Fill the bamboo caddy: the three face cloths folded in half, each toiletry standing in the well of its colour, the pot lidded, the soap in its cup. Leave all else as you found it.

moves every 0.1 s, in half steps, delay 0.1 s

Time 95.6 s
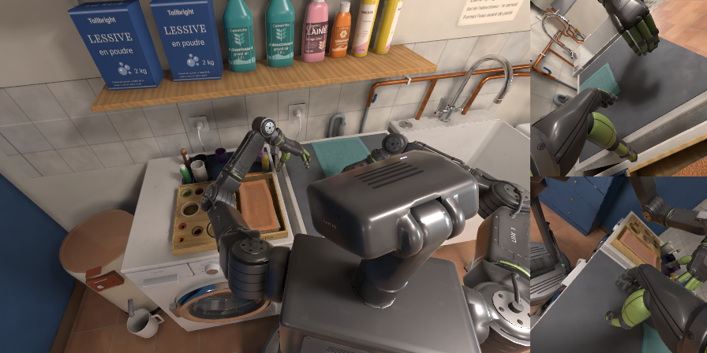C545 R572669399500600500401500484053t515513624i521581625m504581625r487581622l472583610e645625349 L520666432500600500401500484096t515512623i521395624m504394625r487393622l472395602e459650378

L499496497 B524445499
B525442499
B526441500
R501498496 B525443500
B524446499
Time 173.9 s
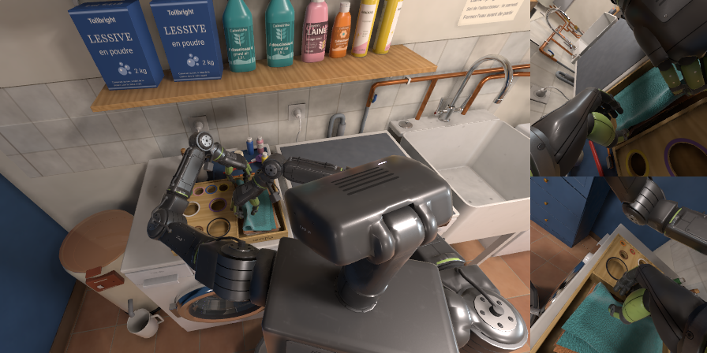C545 R476673384500600500401500484025t515526625i521567625m504567625r487567622l473569609e569625361 L464670422500600500401500484031t515476625i521430625m504430626r488430622l473427610e421648356

R507480498 L494470498
R509482499t500502500l500499500e504486501 L497470497t500503500i500497500m500497500r500497500l500497500
R513482498t500501500i500499500m500499500 L497470497
R517482500 L499470497t501503500i500498500m500497500r500497500l500498500
R515486499 L499476497
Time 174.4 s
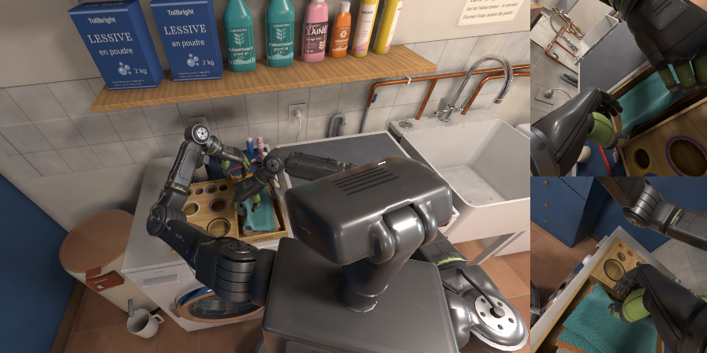C545 R478668384500600500401500484023t515528625i521566625m504566625r487566622l473568609e571622362 L463662422500600500401500484039t514480625i521426625m504426626r487426622l473424610e421645358

R511490500 L501482498
R507494498 L501490496
hold
hold
L501496498
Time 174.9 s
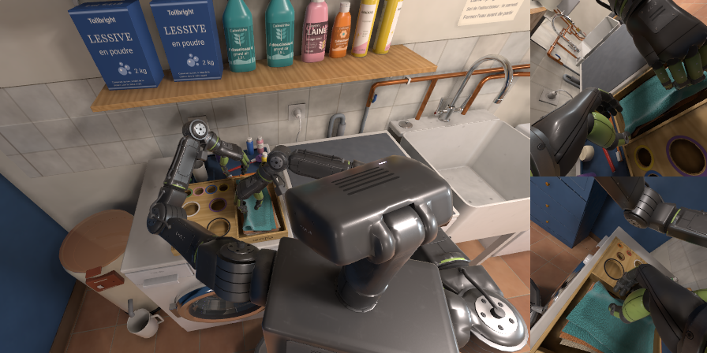C545 R480667384500600500401500484023t515528625i521566625m504566625r487566622l473568609e573621362 L462659422500600500401500484042t515481625i521425625m504424626r487424622l473423610e421645358

hold
R504498499
R509498499 B500502502
R513498500500502500500 B499503503
R513498500 B499504504
R517498500500502500500 B499505505
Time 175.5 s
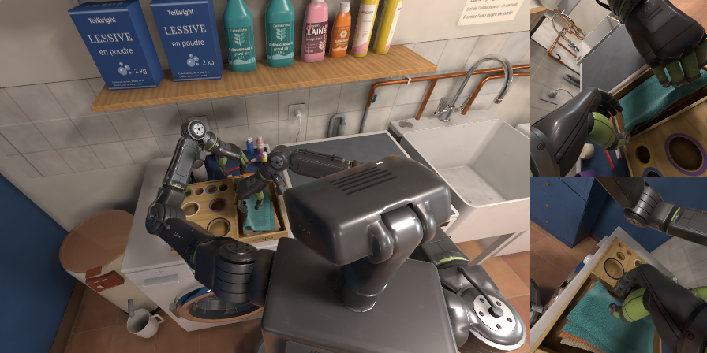C545 R480667385500600500401500484023t515528625i521566625m504566625r487566622l473568609e573621363 L460659421500600500401500483042t515481625i521425625m504424626r487424622l473423610e420645357

R523498502 B499506506
R526498503500504500500 B499507507
R529496502 B498508509
R531498503500504500500 B498509510
R535498504500504500500 B498510510
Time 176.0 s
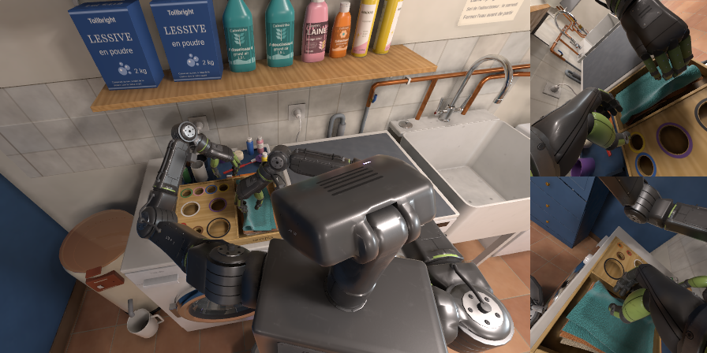C545 R480667385500600500401500484023t515528625i521566625m504566625r487566622l473568609e574621365 L453659419500600500402500480042t515481625i521425625m504424626r487424622l473423610e415645355

R538498505500504500500e535496502 B498511511
R540498506500506500500e535490502 B498511512
R543498505500506500500 B497512513
R547498506500504500500 B497513513
R547496506500506500500 B497514514
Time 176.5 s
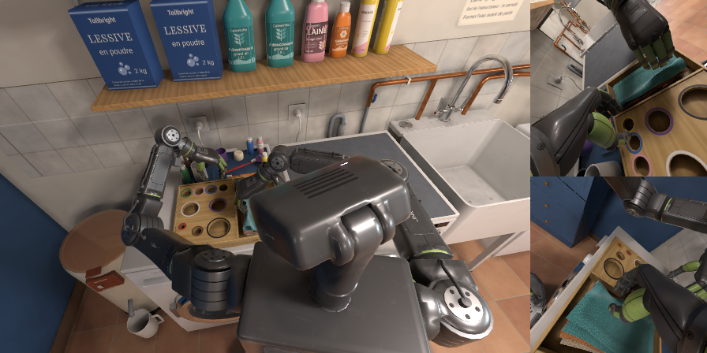C545 R480667385500600500401500484023t515528625i521566625m504566625r487566622l473568609e575620368 L441659416500600500403500476042t515481625i521425625m504424626r487424622l473423610e406645350

R550498508500506500500 B497514515
R552498508500506500500 B497515516
R555498507500506500500 B497515516
R555498507500506500500 B497516516
R557498508500506500500e549496494 B497516516
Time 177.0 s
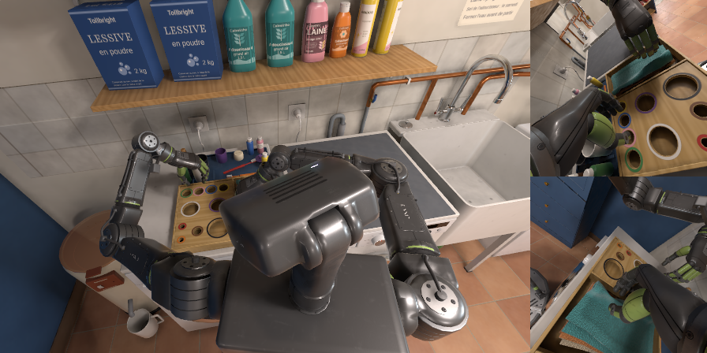C545 R480667384500600500401500484023t515528625i521566625m504566625r487566622l473568609e576621370 L423659410500600500405500470042t515481625i521425625m504424626r487424622l473423610e392645341

R556498510500506500500e550492492 B496516517
R556498510500506500500 B496516517
R557498508499508497500 B497516517
R557496508500508500500 B497516517
R558500510500506500500 B496517517
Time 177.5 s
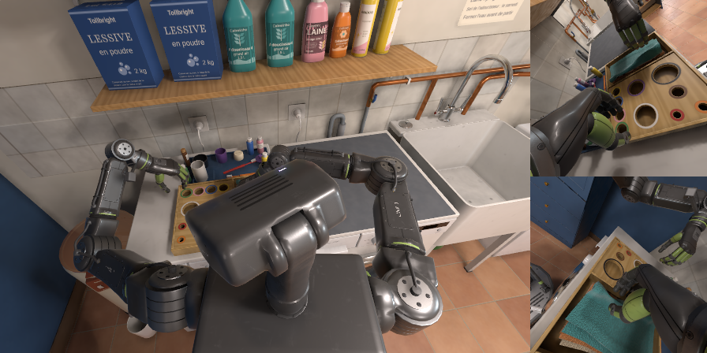C545 R479667384499600500401500484023t515528625i521566625m504566625r487566622l473568609e576620371 L406659402500600500407500463042t515481625i521425625m504424626r487424622l473423610e379644331

R558500510500506500500 B496516517
R555496507500506500500 B497516517
R555496507500506500500e543498486 B497516516
R554498509498506499500e541494485 B497515516
R552498508501506498500 B497515516
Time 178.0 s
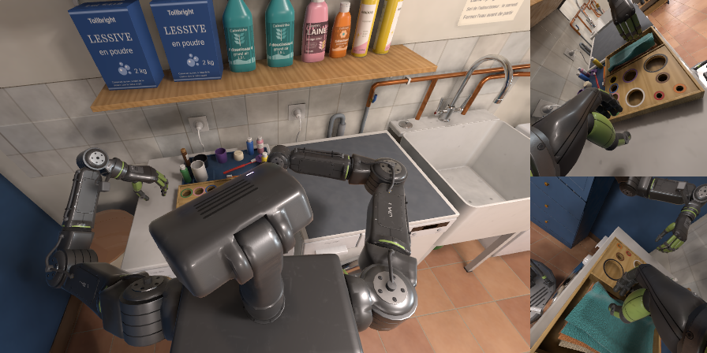C545 R479667384499600500401499484023t515528625i521566625m504566625r487566622l473568609e575620370 L390659394500600500409500458042t515481625i521425625m504424626r487424622l473423610e368644322

R552500508501506498500 B497515515
R549498507500506500500 B497514514
R547498506500506500500 B497513514
R544498507500506500500 B497512513
R542498507500504500500 B498512512
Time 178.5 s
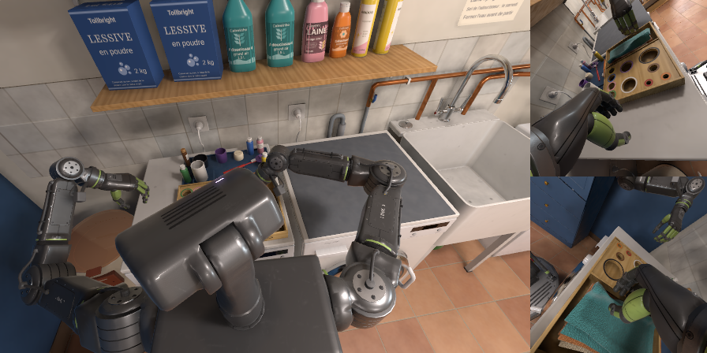C545 R479667384500600501401500484023t515528625i521566625m504566625r487566622l473568609e574621368 L378659387500600500412500453042t515481625i521425625m504424626r487424622l473423610e360645314

R538498505500504500500 B498511511
R534498506500504500500 B498510511
R533498503500504500500 B498509510
R531498503500504500500e521496488 B498508509
R528500504e517496489 B498507507
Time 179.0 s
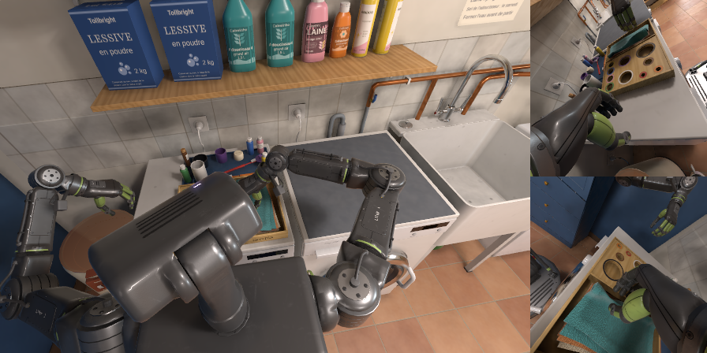C545 R479667384500600500401500484023t515528625i521566625m504566625r487566622l473568609e573622366 L368659381500600500414500449042t515481625i521425625m504424626r487424622l473423610e353645307

R524500504500502500500e513500492 B499506506
R520500503e511502493 B499506506
R515496501500502500500 B499505505
R511498500 B499503503
R509498499
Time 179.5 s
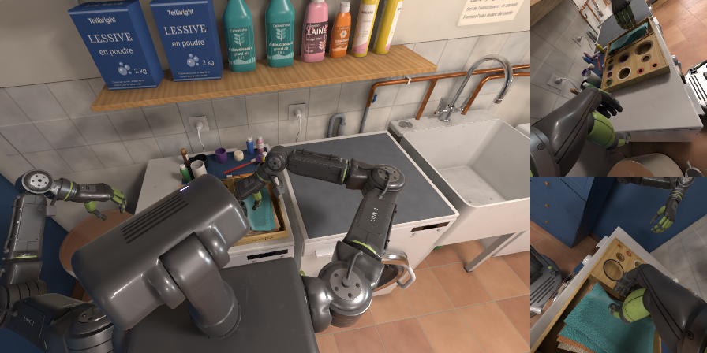C545 R478667384500600500401500484023t515528625i521566625m504566625r487566622l473568609e572622365 L362659377500600500415500448042t515481625i521425625m504424626r487424622l473423610e349644303

B500501501
R504498499
hold
hold
hold
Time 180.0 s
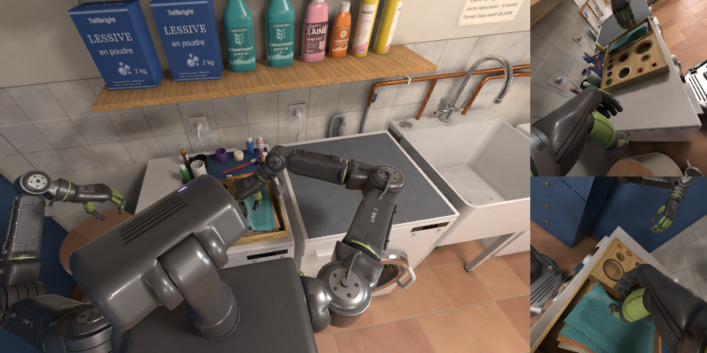C545 R478667384500600500401500484023t515528625i521566625m504566625r487566622l473568609e572622364 L362659377500600500415500447042t515481625i521425625m504424626r487424622l473423610e348644302

hold
R501498504500504500500
R497496514500510500500
R493494521500516500500
R491494526502520501500
R490494535502526501500
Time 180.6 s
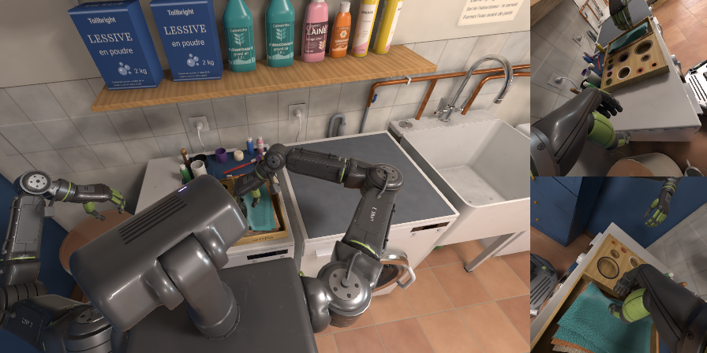C545 R477666389500600500400500495023t515528625i521566625m504566625r487566622l473568609e570621365 L362659377500600500415500447042t515481625i521425625m504424626r487424622l473423610e348644302

R490494541503532499500
R488494545503534499500
R488494547502536501500
R487494548502536501500e480482510
R488494547503536499500
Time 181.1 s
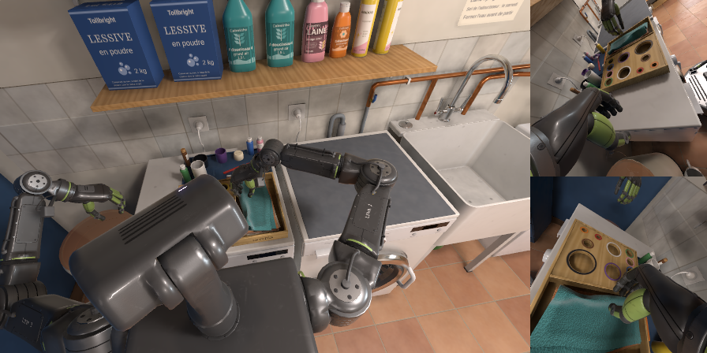C545 R473665402501600501404501527023t515528625i521566625m504566625r487566622l473568609e566617368 L362659377500600500415500447042t515481625i521425625m504424626r487424622l473423610e348644302

R489494547503536499500
R492496546503536499500t500501500r500499500l500499500
R492496546503538499500i500499500m500499500
R492498546503538499500
R492498546502536501500
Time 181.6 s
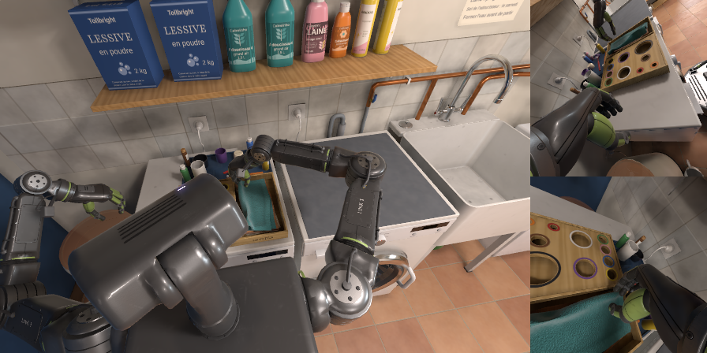C545 R470664414503600502417501556022t515529625i521565625m504565625r487566622l472568609e560614370 L362659377500600500415500447042t515481625i521425625m504424626r487424622l473423610e348644302

R492496546502536501500
R493498544503536499500e462486510
R493498544503536499500
R495498545504534499500
R495500545503532499500
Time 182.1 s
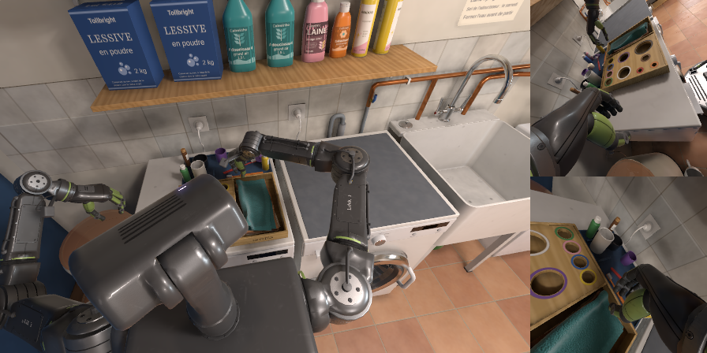C545 R468664427504600502442501581021t515529625i521565625m504565625r487566622l472568609e550612373 L362659377500600500415500447042t515481625i521425625m504424626r487424622l473423610e348644302

R498504548503530499500
R500510553503526499500t500501500
R503516552503524497500
R504518548503524497500
R504520542504524499500e456506503
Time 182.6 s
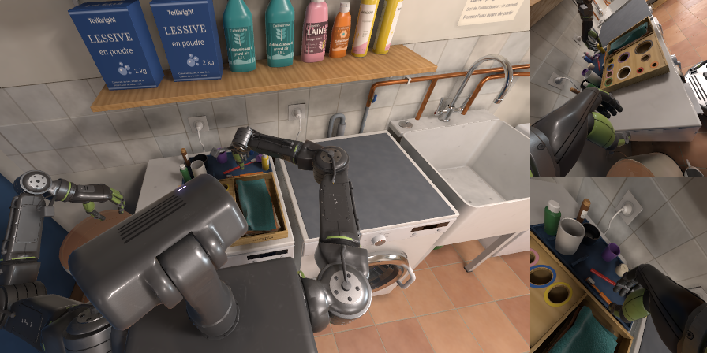C545 R467668443507600503467500595020t515530625i521565625m504565625r487566622l472568609e536614376 L362659377500600500415500447042t515481625i521425625m504424626r487424622l473423610e348644302

R505522534504524499500e459506502
R505522521503518499500t500499500e467516503
R504526512501512498500e477520500
R504528508
R505526504502504501500
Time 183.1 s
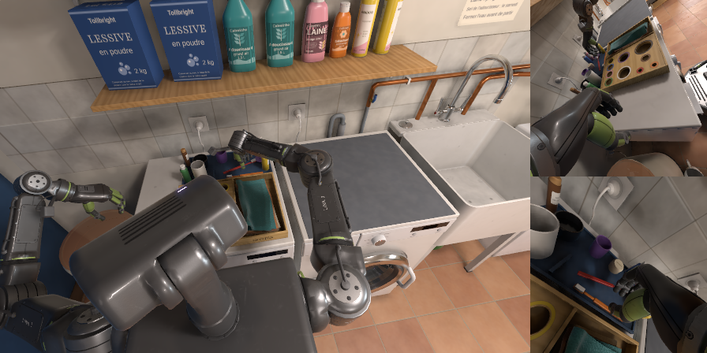C545 R468675449509600503482499598021t515529625i521565625m504565625r487566622l472568609e529618376 L362659377500600500415500447042t515481625i521425625m504424626r487424622l473423610e348645302

R504522501
R504522499500502500500
R503516499
R503510499
R503504499
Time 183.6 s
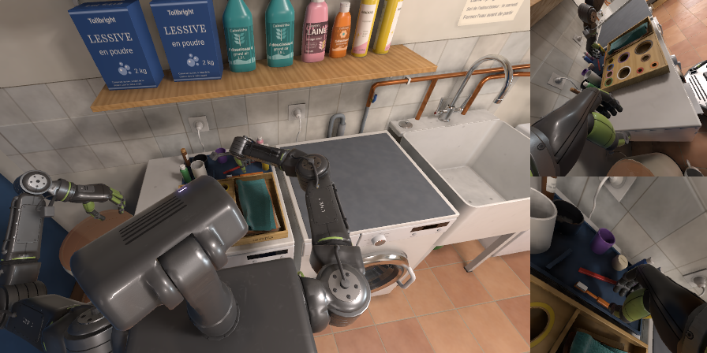C545 R468681450509600503484499599021t515529625i521565625m504565625r487566622l472568609e528620376 L362659377500600500415500447042t515481625i521425625m504424626r487424622l473423610e348645302

hold
hold
R503502499
R503504499
R504506501
R504508501
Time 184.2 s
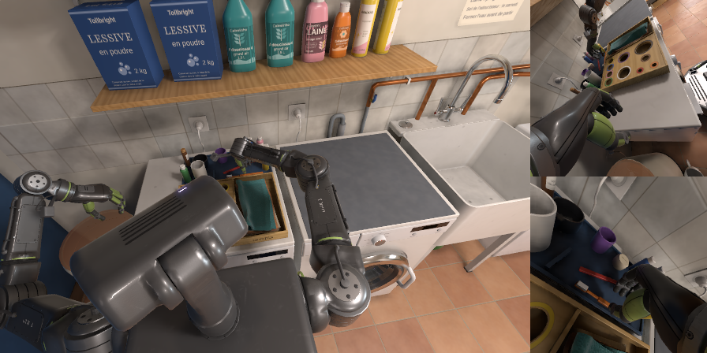C545 R469682450509600503483499599021t515529625i521565625m504565625r487566622l472568609e528621376 L362659377500600500415500447042t515481625i521425625m504424626r487424622l473423610e348645302

R504510501
R504508501
R503508499
R503508497
R503506497
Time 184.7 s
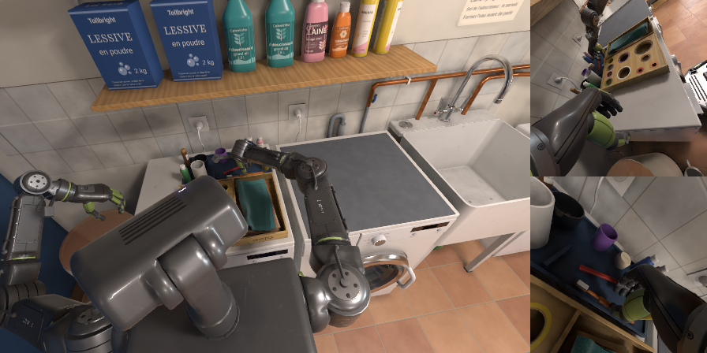C545 R469685451509600503484499599021t515529625i521565625m504565625r487566622l472568609e527624376 L362659377500600500415500447042t515481625i521425625m504424626r487424622l473423610e348645302

R503506499
R503506499
hold
hold
hold
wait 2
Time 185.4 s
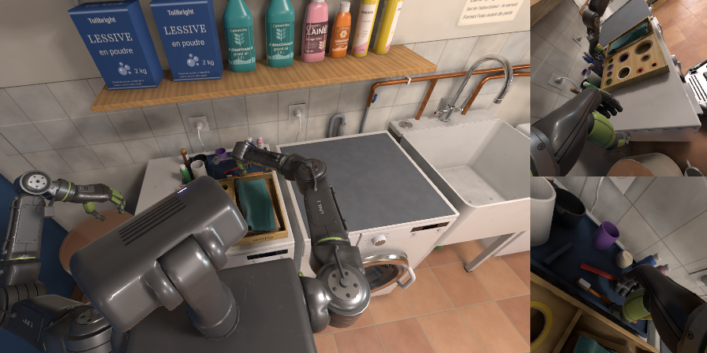C545 R469686451509600503483499599020t515529624i521565625m504565625r487566622l472568609e527624376 L362659376500600500415500447042t515481625i521425625m504424626r487424622l473423610e348645302

R502500501
hold
R501500503
hold
R501500503
R501500503
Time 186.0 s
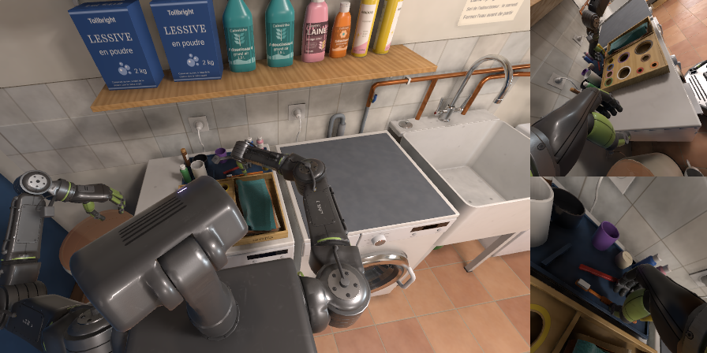C545 R469686452509600503484499599021t515529624i521565625m504565625r487566622l472568609e526625376 L362659377500600500415500447042t515481625i521425625m504424626r487424622l473423610e348645302

R501500503t500501500
R501500504
R502500505
R502500505
R501500504
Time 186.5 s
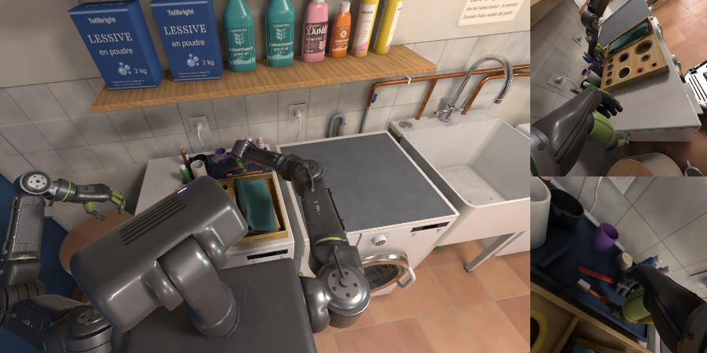C545 R469686454509600503483499599021t515529624i521565625m504565625r487566622l472568609e525625376 L362659377500600500415500447042t515481625i521425625m504424626r487424622l473423610e348645302

R501500504
R502500505
R502502505t501501500
R501500503
R502500501
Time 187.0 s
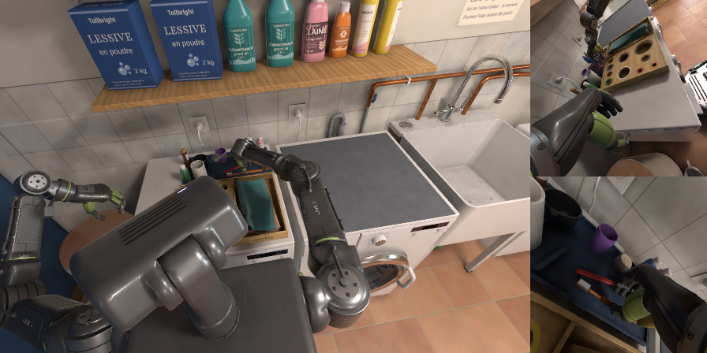C545 R468686455509600503483499599021t514529624i521565625m504565625r487566622l472568609e523626376 L362659376500600500415500447042t515481625i521425625m504424626r487424622l473423610e348645302

hold
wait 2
Rt501500500
R503496499501502503500
R501494496
R501492496
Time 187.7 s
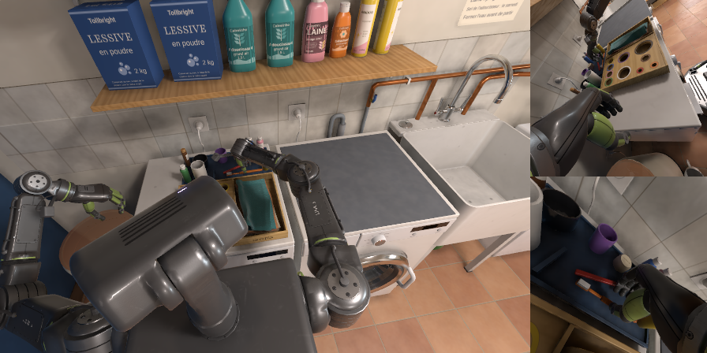C545 R468686456508600503484498599020t515530624i521565625m504565625r487566622l472568609e523626376 L362659377500600500415500447042t515481625i521425625m504424626r487424622l473423610e348645302

R500492494501500504500
R499494491500500506500
R497496486500500506500t499499500e506494502
R492496480500500506500
R493496483500500506500
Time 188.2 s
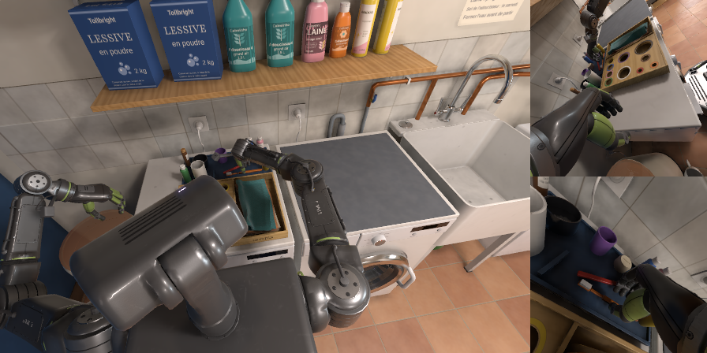C545 R467686454504600503484498599020t515530624i521565625m504565625r487566622l472568609e525625376 L362659377500600500415500447042t515481625i521425625m504424626r487424622l473423610e348644302

R498500489
R500504494
R501508496
R501508496
R501506496
